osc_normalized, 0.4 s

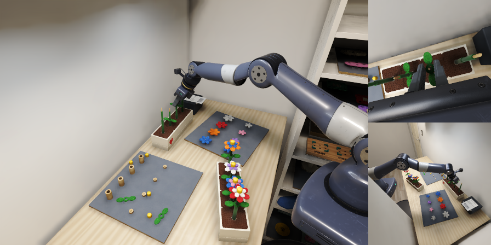R 843 9 163, 47 18 -86, 36 -93 0, 20. Base. Camera 86 654 733, 60 -56 -57, -68 -73 -1

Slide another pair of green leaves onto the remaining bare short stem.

[-0.003, 0.000, -0.056, 0.000, 0.000, 0.000, 0.81, 0.000, 0.000, 0.000]
